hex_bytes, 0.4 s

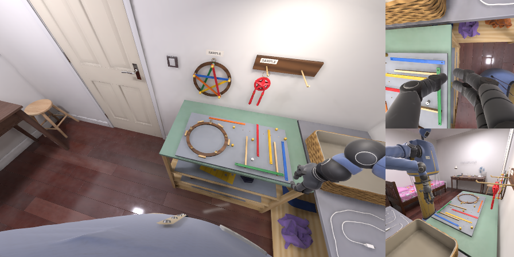R 524 743 256, 11 97 19, -31 22 -93, 11, tips 0 -17 177, 15 16 178, -15 16 178. Base. Camera 888, 0 78 63, 100 1 0

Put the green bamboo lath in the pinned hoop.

7397A08088298067E0ED2800800800800800800800800800800800800
